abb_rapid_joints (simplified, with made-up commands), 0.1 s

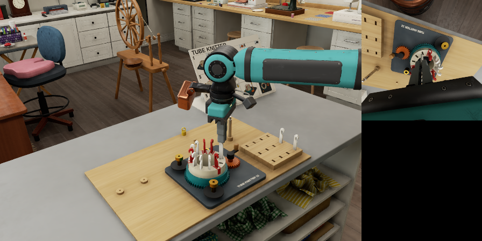R joints -28 -8 101 0 88 2, 513 238 172, 0 -1 -100, -44 90 -1, 4. Camera -83 839 674, 71 -54 -46, -62 -78 -5
MoveAbsJ [-27.9,-8.2,100.7,-0.4,87.5,1.6], v10, fine, tool0;
g_MoveTo 4.0;

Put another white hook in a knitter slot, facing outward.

MoveAbsJ [-28.1,-8.2,101.4,-0.2,86.8,1.7], v60, fine, tool0;
g_MoveTo 0.0;
